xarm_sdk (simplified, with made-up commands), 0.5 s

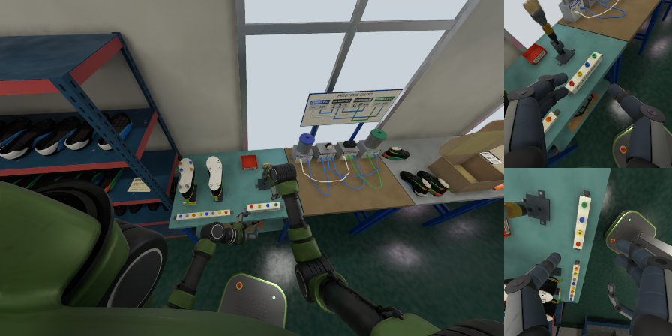R 543 53 292, 0 0 -100, -79 -62 0, 82, tips 0 -50 145, 12 49 147, -12 49 146. L 386 104 212, 77 -28 -57, -52 -79 -32, 59, tips 0 39 146, 12 -37 146, -12 -37 146. Base. Camera 97 24 1024, 59 16 -79, 27 -96 0
right.set_servo_cartesian([542.6, 53.2, 291.7, -179.7, -0.1, -51.9])
right.set_gripper_position(551)
right.move_thumb(0.0, -49.8, 145.4)
right.move_index(11.5, 49.0, 146.7)
right.move_middle(-11.5, 49.2, 146.4)
left.set_servo_cartesian([386.4, 103.7, 212.3, -150.6, -49.2, -56.4])
left.set_gripper_position(400)
left.move_thumb(0.0, 39.0, 145.6)
left.move_index(11.5, -37.3, 146.4)
left.move_middle(-11.5, -37.3, 146.4)
base.move(0.0, 0.0, 0.0)

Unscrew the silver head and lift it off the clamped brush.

right.set_servo_cartesian([547.0, 51.4, 289.6, -179.8, 0.1, -51.9])
right.set_gripper_position(554)
right.move_thumb(0.0, -50.1, 145.3)
right.move_index(11.5, 48.5, 146.3)
right.move_middle(-11.5, 49.5, 146.3)
left.set_servo_cartesian([390.5, 102.0, 210.9, -150.8, -49.0, -56.3])
left.set_gripper_position(404)
left.move_thumb(0.0, 39.6, 145.4)
left.move_index(11.5, -37.7, 146.0)
left.move_middle(-11.5, -37.7, 146.0)
base.move(120.1, -37.4, 6.8)
